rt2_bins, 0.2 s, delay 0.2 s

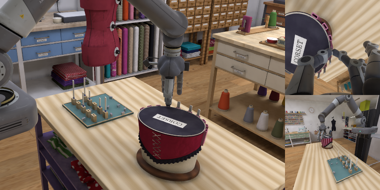R 637 -169 993, -1 -2 -100, 81 58 -2, 0, tips 0 -12 175, 30 94 176, 0 7 177, -30 95 176. Base. Camera -201 -898 1520, 63 65 -42, 73 -68 4

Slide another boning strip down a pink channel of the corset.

0 128 128 128 128 128 128 255 128 111 137 128 128 128 128 154 144 128 128 128 128 128 128
